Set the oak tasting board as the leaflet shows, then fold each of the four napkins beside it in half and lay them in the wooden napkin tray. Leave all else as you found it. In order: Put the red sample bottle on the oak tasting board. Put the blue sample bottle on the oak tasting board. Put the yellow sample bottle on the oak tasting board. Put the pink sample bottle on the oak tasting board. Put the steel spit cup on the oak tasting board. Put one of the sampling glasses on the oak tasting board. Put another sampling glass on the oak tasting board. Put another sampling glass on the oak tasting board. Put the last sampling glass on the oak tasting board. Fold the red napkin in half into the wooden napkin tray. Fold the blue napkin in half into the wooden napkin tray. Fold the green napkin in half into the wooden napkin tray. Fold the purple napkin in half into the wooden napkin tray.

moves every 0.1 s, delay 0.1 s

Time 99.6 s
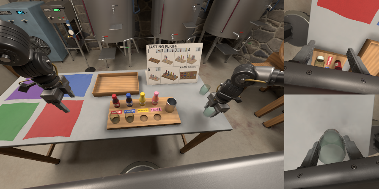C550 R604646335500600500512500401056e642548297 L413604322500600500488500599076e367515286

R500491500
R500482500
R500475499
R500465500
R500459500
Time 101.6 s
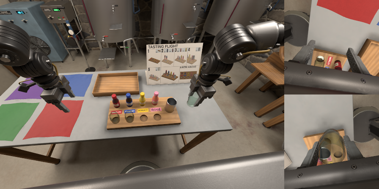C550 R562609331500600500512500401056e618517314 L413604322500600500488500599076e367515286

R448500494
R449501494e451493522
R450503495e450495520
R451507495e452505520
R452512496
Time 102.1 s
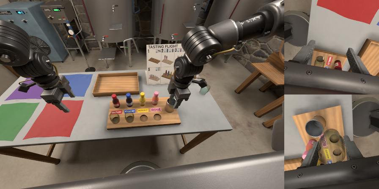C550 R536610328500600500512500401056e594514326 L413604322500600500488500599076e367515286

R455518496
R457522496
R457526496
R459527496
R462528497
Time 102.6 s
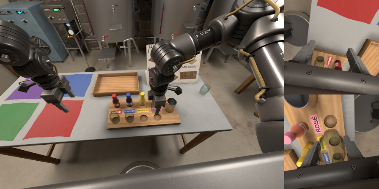C550 R515620326500600500512500401056e570522334 L413604322500600500488500599076e367515286

R468527497e463520505
R477525498
R484524498
R492520499
R497515500
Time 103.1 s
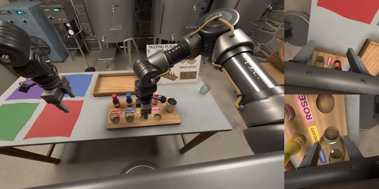C550 R502634325500600500512500401056e554533337 L413605322500600500488500599076e368515286

R500510500
R500506500
R500503499
R500501500
hold
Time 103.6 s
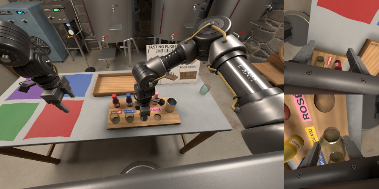C550 R501638325500600500512500401056e552537338 L413605322500600500488500599076e367516286

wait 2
R500500500
R500502500
R500503499
R500505499
R500505499
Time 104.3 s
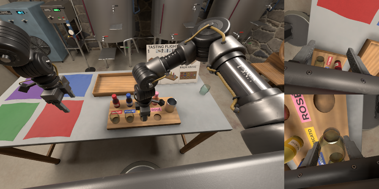C550 R501639325500600500512500401056e552538338 L413605322500600500488500599076e367516286

R500505500
R500505500
R500505500
R500505500
R500505500
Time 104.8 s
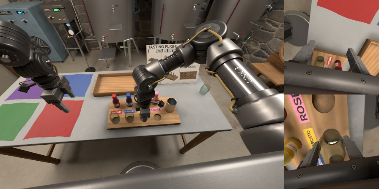C550 R501641325500600500512500401056e552540338 L413605322500600500488500599076e367516286

R500505500
R500505499
R500505500
R500505500
R500500500
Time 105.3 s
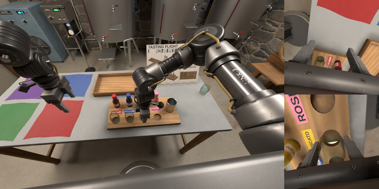C550 R501644325500600500512500401056e551542338 L413605322500600500488500599076e367516286

hold
hold
hold
hold
hold
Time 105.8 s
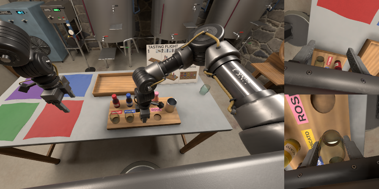C550 R501644325500600500512500401056e551542338 L413605322500600500488500599076e367516286

R500500500500500500522
hold
hold
hold
hold
hold
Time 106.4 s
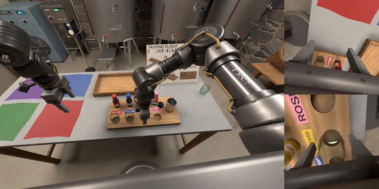C550 R501644325500600500512500401078e551542338 L413605322500600500488500599076e367516286

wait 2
R501496500
R501492500
R500485500
R500479499
R500472500
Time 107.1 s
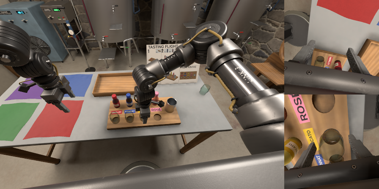C550 R501640325500600500512500401078e552540338 L413605322500600500488500599076e367516286

R501467500
R500462500
R500461500
R503464501e507469492
R507468503
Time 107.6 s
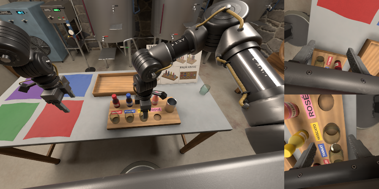C550 R501623325500600500512500401078e555528336 L413605322500600500488500599076e367516286

R515474507
R523482511
R532490516
R540497520
R545501522
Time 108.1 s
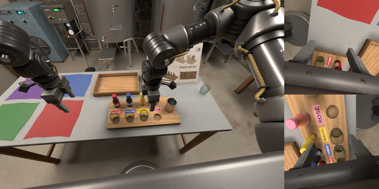C550 R512613330500600500512500401078e565519334 L413605322500600500488500599076e367515286

R546503523
R546503523e543503493
R547503523e541500490
R547503523
R547503523
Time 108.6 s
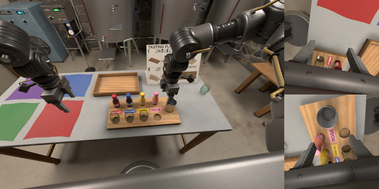C550 R534614341500600500512500401078e587520331 L413605322500600500488500599076e367515286

R547503523
R546503523
R546503523
R546503522
R546503522e523502488
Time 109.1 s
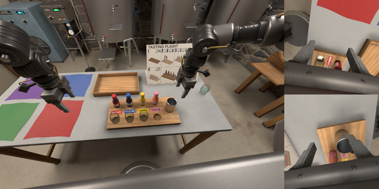C550 R557616352500600500512500401078e605523325 L413605322500600500488500599076e367515286

R546503523
R546502523
R546502523
R546503523
R546503523
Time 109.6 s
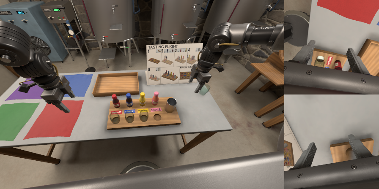C550 R581618365500600500512500401078e616526319 L413605322500600500488500599076e367516286

R547503523e505503497
R546503523e502505500
R545503523e502509501
R542503521e500512504
R538502518
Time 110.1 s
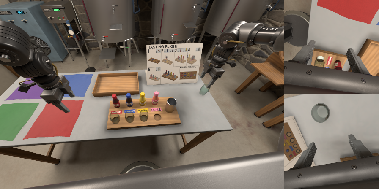C550 R602619375500600500512500401078e618528319 L413605322500600500488500599076e367516286

R532502515
R521501511
R513500507
R506500503
hold
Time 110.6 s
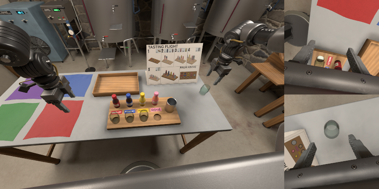C550 R614620381500600500512500401078e616532321 L413605322500600500488500599076e367516286

R500500500500499500500
hold
hold
hold
R500502500
R500505500
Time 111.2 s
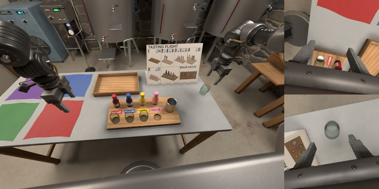C550 R614620381500600500513500401078e615532321 L413605322500600500488500599076e367516286

R500509500
R500513500
R500518499e502515502
R500522499e502517502
R500524500e502519502
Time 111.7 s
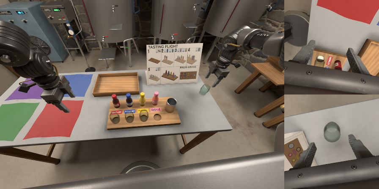C550 R614626381500600500513500401078e616535322 L413605322500600500488500599076e367515286

R500524500
R500524499
R500524499
R499524500e499521502
R499523500e498518502
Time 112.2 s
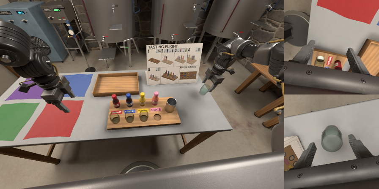C550 R614638381500600500513500401078e616544323 L413605322500600500488500599076e367516286

R500521500500501500500
R500516500
R500511500
R500507500
R500503500
